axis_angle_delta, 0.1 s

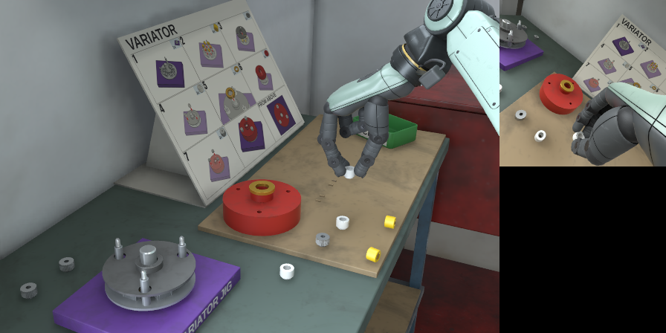R 494 -340 889, 0 2 -100, 100 7 0, 9, tips 20 42 149, 31 70 150, 9 71 151, -13 52 67. Camera 238 451 1278, 44 -79 -43, -88 -48 0

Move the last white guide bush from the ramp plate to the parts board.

position: -0.1 -0.5 -3.8; rotation: -0.30 -0.01 -0.95 3.7; gripper: 0.0; thumb: 0.1 1.3 -0.4; index: -0.1 -0.5 -0.2; middle: -0.1 -0.8 -0.3; ring: 0.0 0.0 0.0
